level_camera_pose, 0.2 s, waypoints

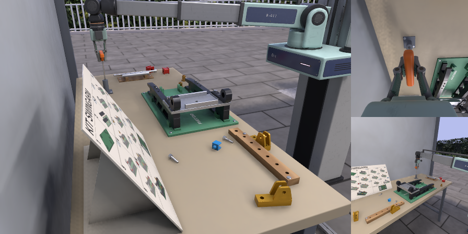R -356 265 1240, 1 100 -2, 95 0 32, 16. Base. Camera 1237, -1 43 91, 100 3 0
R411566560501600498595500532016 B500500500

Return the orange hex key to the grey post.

R411567560501600498595500532000
